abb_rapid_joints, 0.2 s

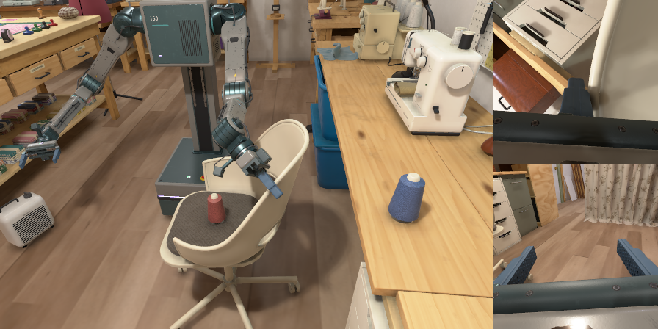R joints -8 44 77 -26 35 -116, 574 -513 595, 91 41 -7, 41 -91 2, 110. L joints 58 7 41 -42 -58 100, 902 461 761, 56 66 -50, -77 19 -61, 0. Torso joints 525. Camera 1533 484 1275, -82 -13 -56, -12 99 -4
T_ROB_R: MoveAbsJ [-7.9,44.3,76.9,-25.6,35.4,-115.7], vmax, fine, tool0;
T_ROB_R: g_MoveTo 110.0;
T_ROB_L: MoveAbsJ [58.3,7.0,41.0,-41.9,-58.0,99.6], vmax, fine, tool0;
T_ROB_L: g_MoveTo 0.0;
Set_torso [525.3];

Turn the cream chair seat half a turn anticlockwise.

T_ROB_L: MoveAbsJ [55.2,8.2,46.5,-45.3,-67.1,104.9], vmax, fine, tool0;
